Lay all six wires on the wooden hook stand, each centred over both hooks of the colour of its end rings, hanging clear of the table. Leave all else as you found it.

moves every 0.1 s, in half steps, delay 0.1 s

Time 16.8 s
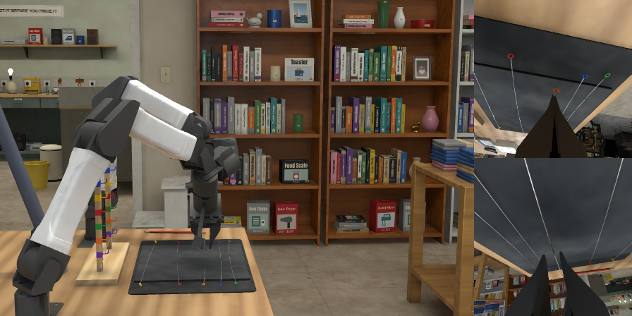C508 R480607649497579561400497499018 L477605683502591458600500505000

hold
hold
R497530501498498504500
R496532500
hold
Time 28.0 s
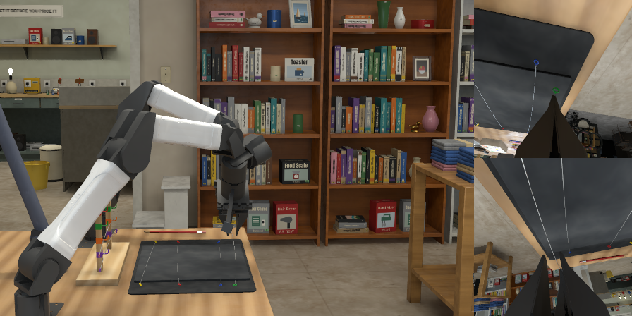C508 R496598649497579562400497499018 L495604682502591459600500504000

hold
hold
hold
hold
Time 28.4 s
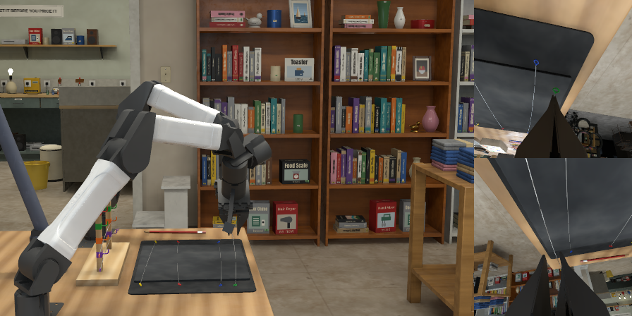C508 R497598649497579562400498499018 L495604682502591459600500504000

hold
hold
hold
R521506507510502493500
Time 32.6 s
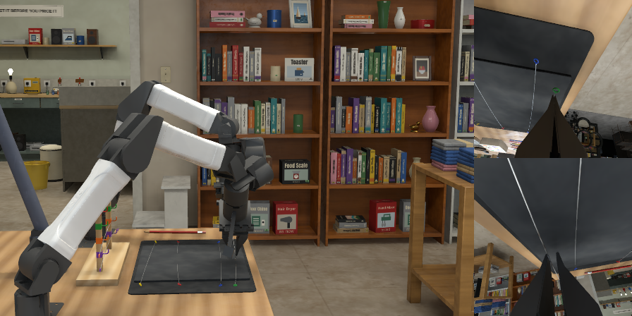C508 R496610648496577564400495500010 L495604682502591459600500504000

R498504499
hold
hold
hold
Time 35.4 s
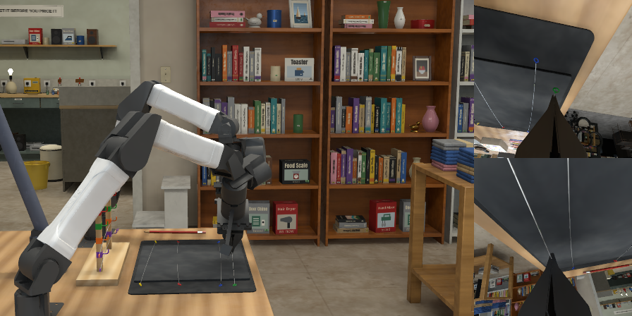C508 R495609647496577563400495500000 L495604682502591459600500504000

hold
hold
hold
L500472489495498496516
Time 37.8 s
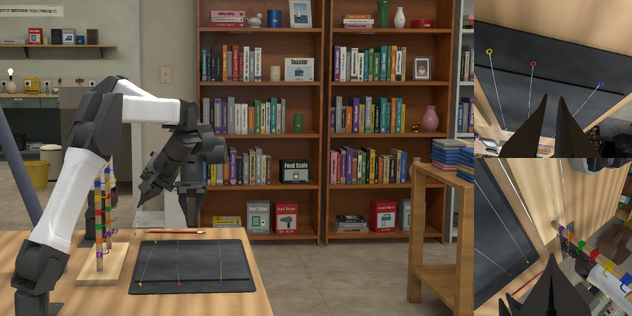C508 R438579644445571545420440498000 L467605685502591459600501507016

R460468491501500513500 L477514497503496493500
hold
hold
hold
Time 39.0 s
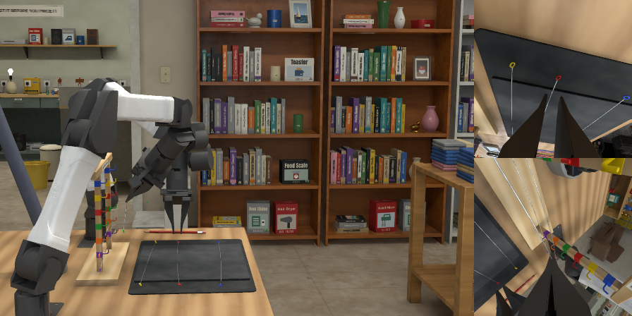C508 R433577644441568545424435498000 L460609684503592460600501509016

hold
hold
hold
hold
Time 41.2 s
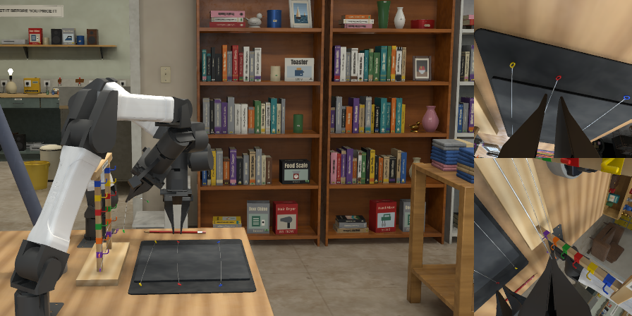C508 R433577644441567544424435498000 L460609684503592460600501509016

hold
hold
hold
hold
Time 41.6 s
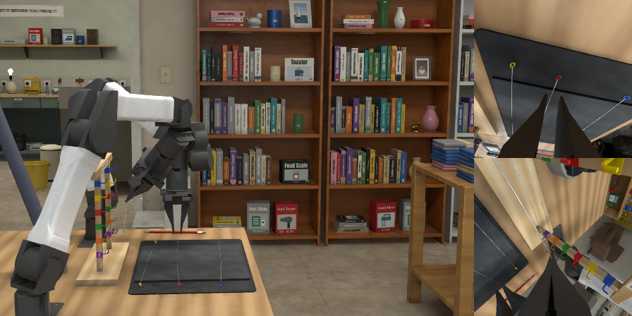C508 R433577644441567544424435498000 L460609684503592460600501509016

R467490496502494516500 L507518490500498496500
R452500499503486528500 L511536481
R441502500505482533500 L510546478499498497500
R436506502506482536500 L504550480
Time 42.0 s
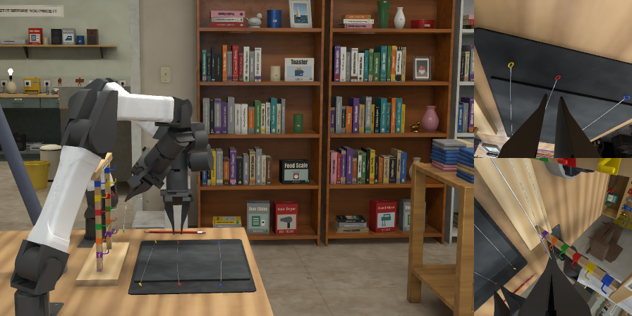C508 R432576644440566545425433497000 L461610683504591460600500508016

R439502504509486530500 L500546489501498503500
R444496503509494524500 L496538494501498503500
R446494502509496519500 L495530498
R451494502511498516500
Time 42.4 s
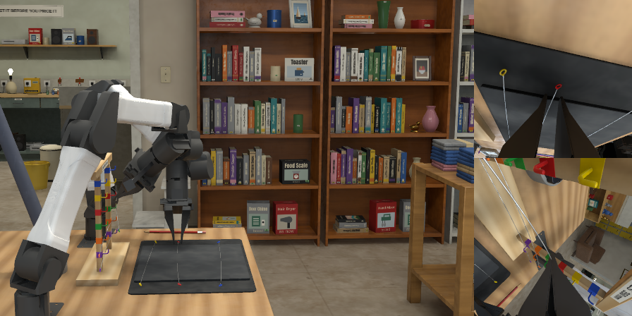C508 R424576644429557542434425491000 L461615681503591459600500508016

R463498505
R476506505514500504500
R495528502510500502500
R512548499504500500500
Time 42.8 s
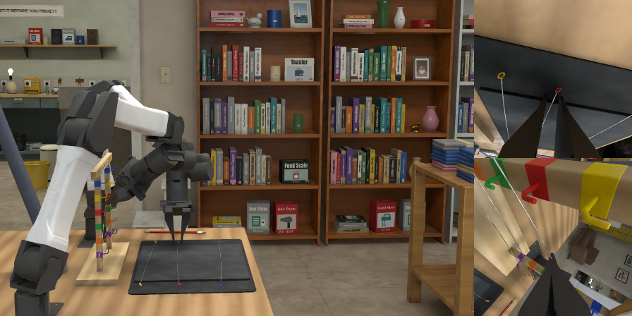C508 R419579643425552541439421490000 L461616681503591459600500508016

R524544500503500497500
R531534503502498495500
R532528506
hold
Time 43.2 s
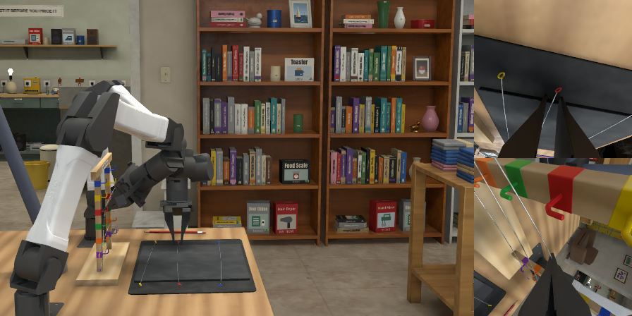C508 R420583642425552541439421490000 L461616681503591459600500508016

hold
hold
hold
hold
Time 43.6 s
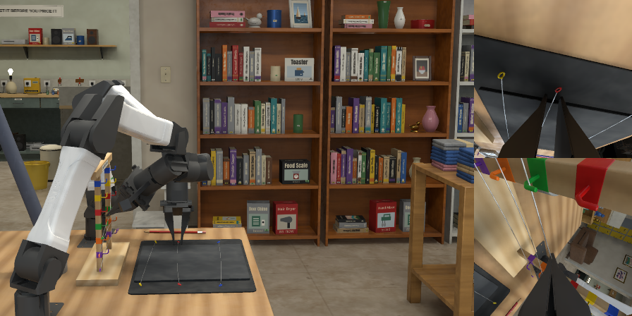C508 R422585643425552541439421489000 L461616681503591459600500508016

hold
hold
hold
hold
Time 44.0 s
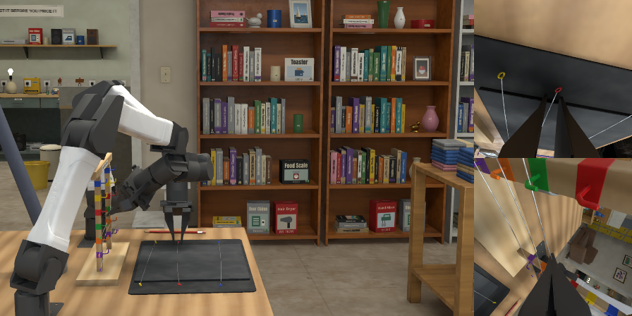C508 R422585643425552541439421489000 L461616681503591459600500508016

hold
hold
hold
hold
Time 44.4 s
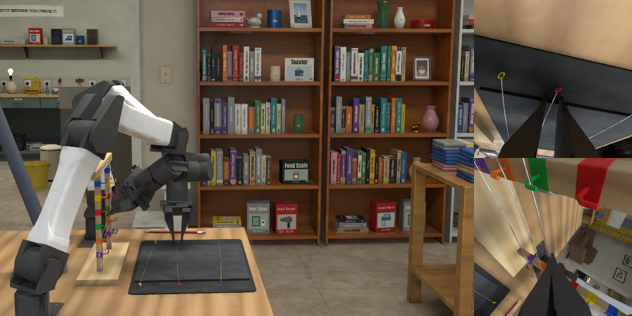C508 R422585643425552541439422489000 L461616681503591459600500508016

hold
hold
hold
hold
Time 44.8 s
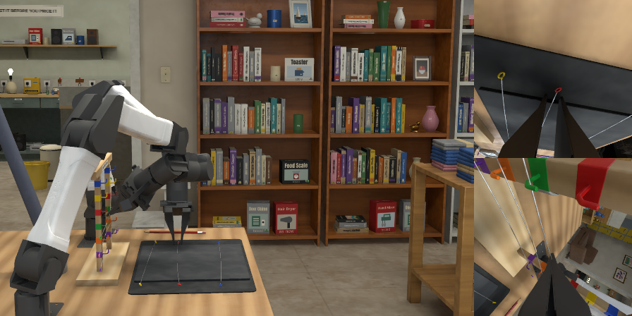C508 R422585643425552541439422489000 L461616681503591459600500508016

R511510500
hold
hold
R505488502511500494500
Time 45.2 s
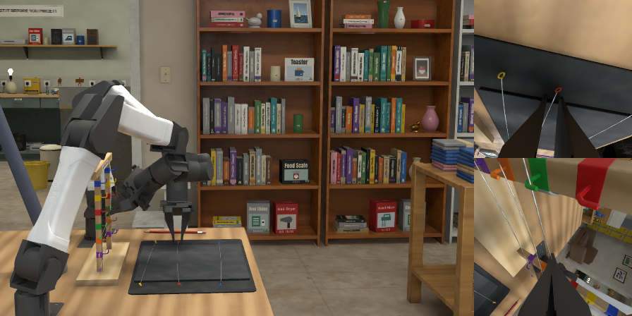C508 R422585643425552542439422489000 L461616681503591459600500508016

R502466505524500491500
R500452504529500489500
R500442500532502488500
R502432496524502485500
R504434495515504485500
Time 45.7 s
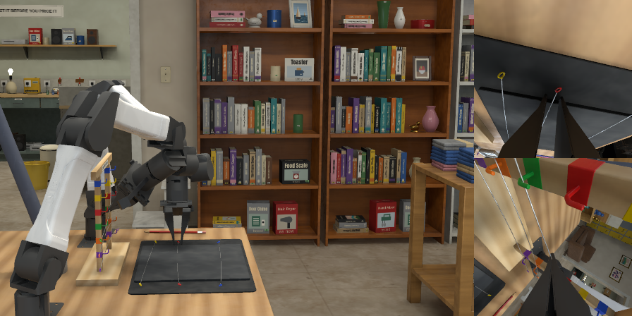C508 R422581643428552545436425484000 L461616681503591459600500508016

R504442495508504486500
R509450500506502487500
R522470501501502487500
R533492499499500488500
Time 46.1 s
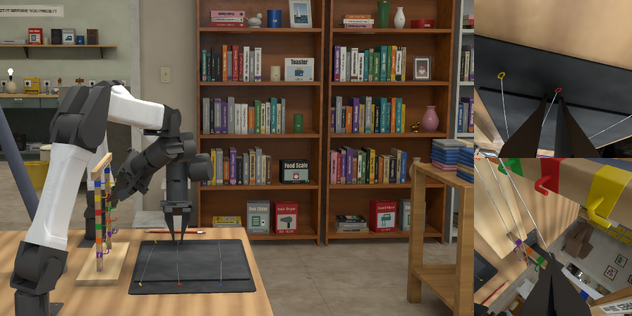C508 R422576643430553548433429480000 L461616681503591459600500508016

R539504496497500488500
R543512493494500489500
R539516496494500489500
R534516498495500491500
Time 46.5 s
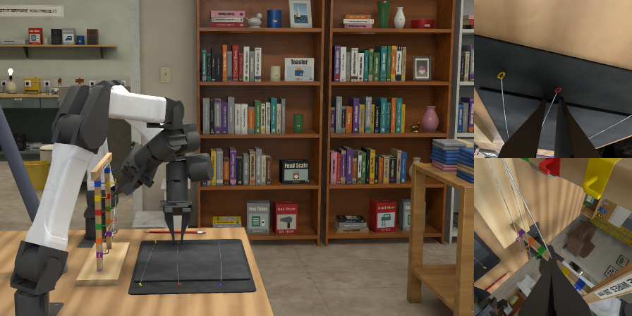C508 R426573644433555550429432480000 L461616681503591459600500508016

R524512500
hold
R514510498495500496500
hold
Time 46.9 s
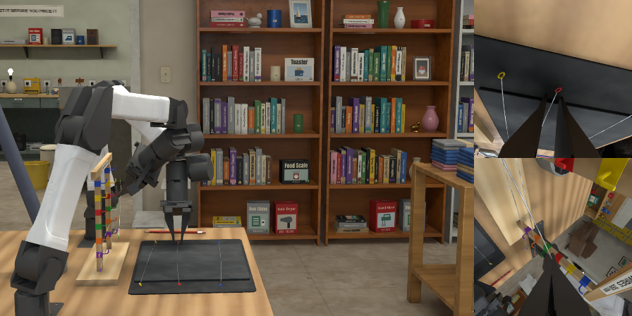C508 R429574644434557550428434480000 L461616681503591459600500508016

hold
hold
hold
hold
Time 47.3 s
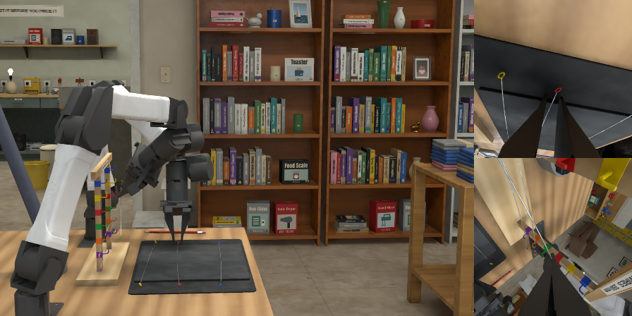C508 R429574644435557550427434480000 L461616681503591459600500508016

hold
hold
hold
hold
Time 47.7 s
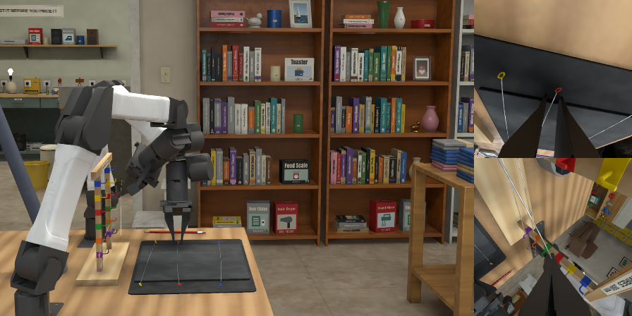C508 R429574644435557550427434480000 L461616681503591459600500508016

R510510498495500498500
R503512497486504502500
R499516497475510506500
R497522497467514510500
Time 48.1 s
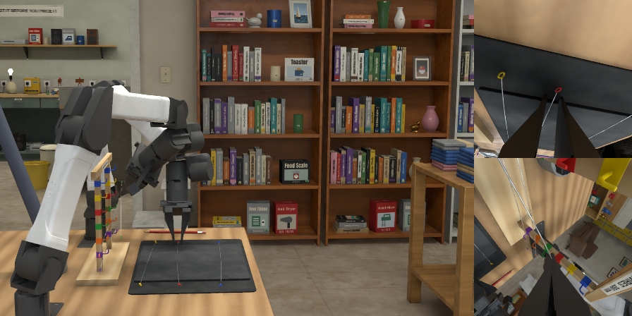C508 R429574644435557550427434480000 L461616681503591459600500508016

R495528496463514510500
R492538494462514512500
R485542495464512512500
R471520502480510511500
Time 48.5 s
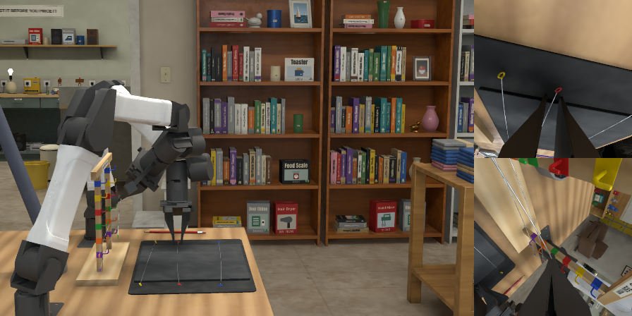C508 R428577644435560546430429492000 L461616681503591459600500508016

R457500507497506507500
R453496507505502504500
R459494508
R481510509513500499500
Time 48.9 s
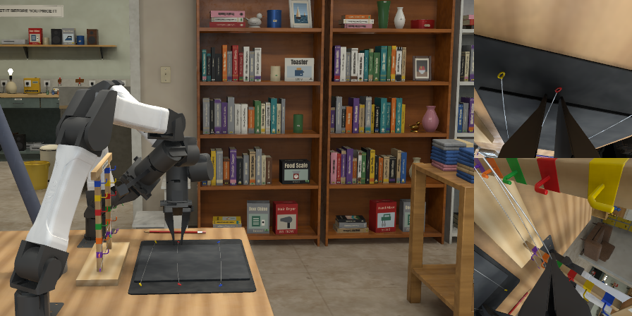C508 R423580643433560543433426499000 L461616681503591459600500509016

R501536507511500500500
R509552504505500504500
R506552501503500503500
R506540501503500503500
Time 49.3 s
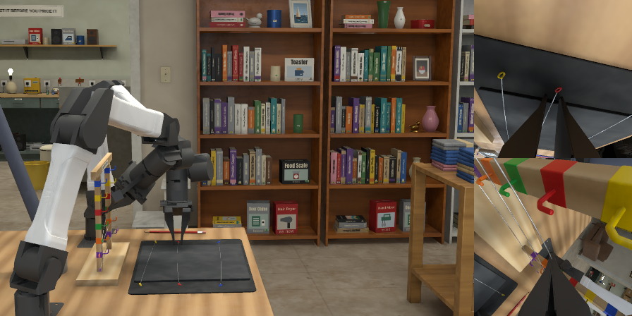C508 R422584643433560544433426498000 L461616681503591459600500509016

R505532502
hold
hold
hold
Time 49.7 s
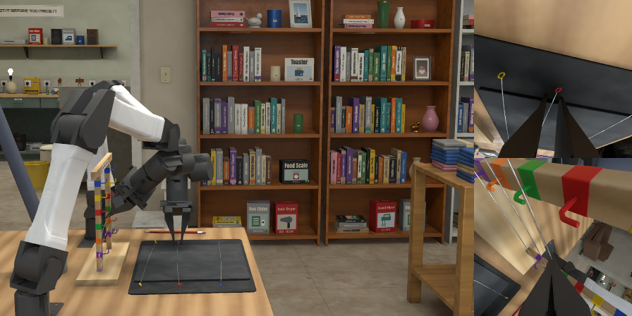C508 R422586643433560544433426498000 L461616681503591459600500509016

hold
hold
hold
hold
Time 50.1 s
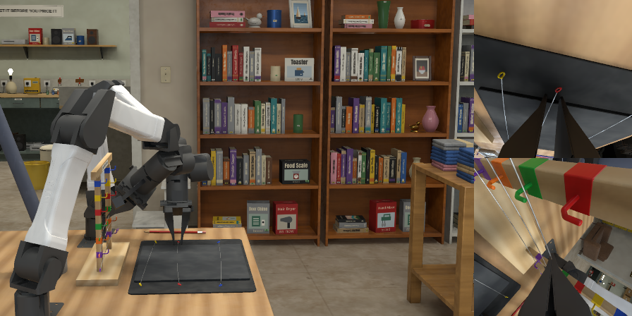C508 R422586643433560544432426498000 L461616681503591459600500509016

hold
hold
R503516503502500505518
hold
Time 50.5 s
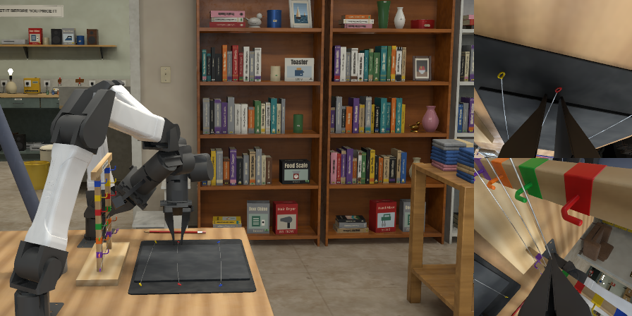C508 R422586643433560544432426498000 L461616681503591459600500509016

hold
hold
hold
hold
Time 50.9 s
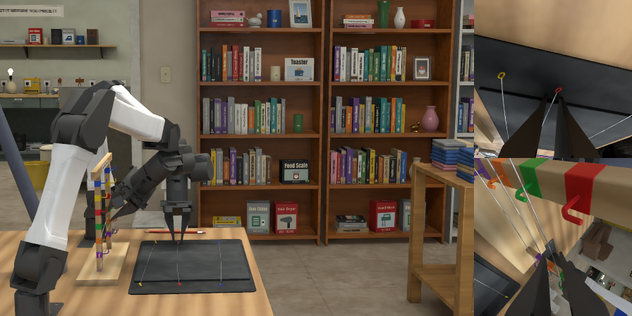C508 R422586643433560545433426497018 L461616681503591459600500509016

hold
hold
L495516498501500503484
hold
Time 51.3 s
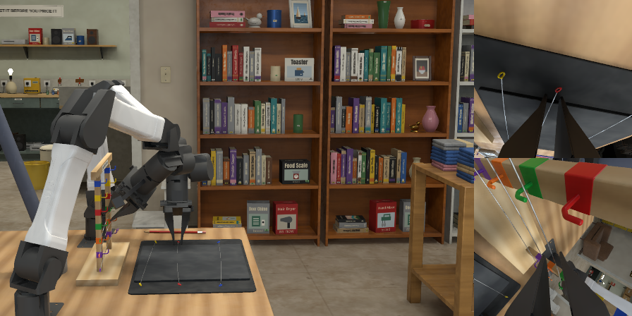C508 R422586643433560545433426497018 L461616681503591459600500509016

hold
hold
R504504500500498504500
R508484497498498505500
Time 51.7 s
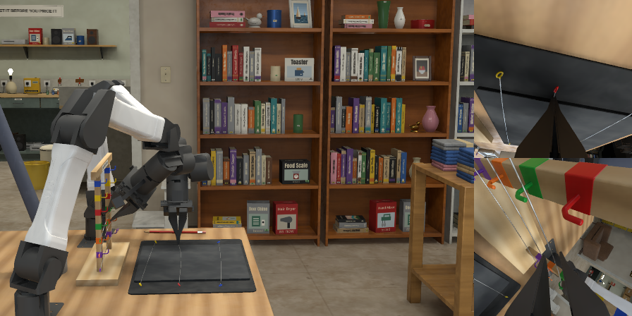C508 R422586643433560545433426498018 L461616681504591459600499509000

R514472493 L490500498
R523464493497498503500 L486470496499500506500
R544470494497498497500 L486446492
R574488496499498487500 L487426490498500505500
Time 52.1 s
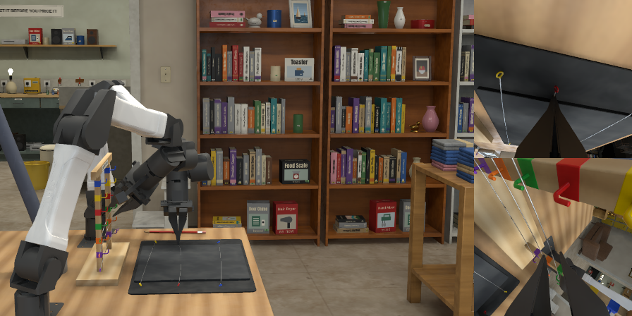C508 R424583643433560545432426497018 L461616681503591459600500509000

R605510505507500466500 L498416484496500500500
R633530515520504436500 L505424485494500495500
R646544521528508416500 L499442487
R653550531534510404500
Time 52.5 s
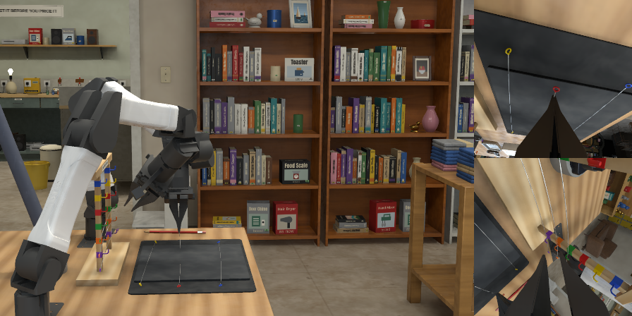C508 R437582644442565548424435495018 L462606680505591459600499508000

R651546530537510398500
R651536530539510397500 L493480490
R643528528536510404500
R625524523531510415500
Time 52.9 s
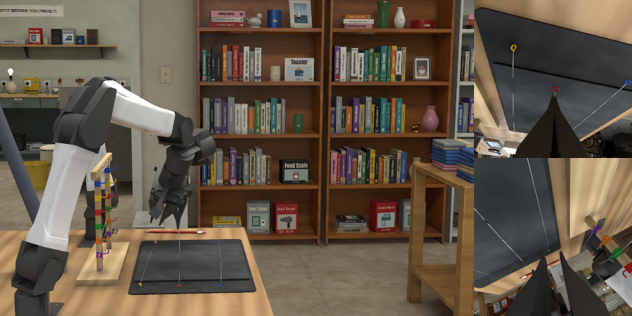C508 R452591645470575559405468493018 L461605680503591459600500508000

R600518516524508432500
R569512507517506451500
R548500501511504465500
hold
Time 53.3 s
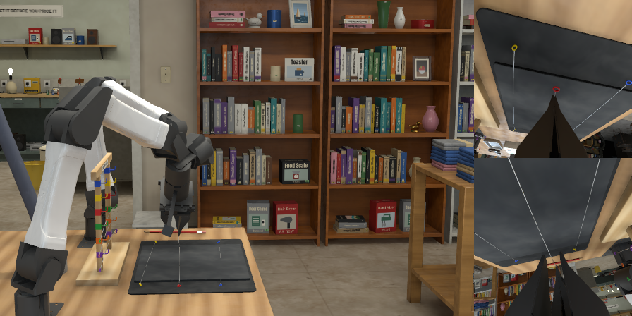C508 R462598646490576565400492494018 L461605680503591459600500508000

R526482501
R522480501507502485500
hold
R517492501508500488500
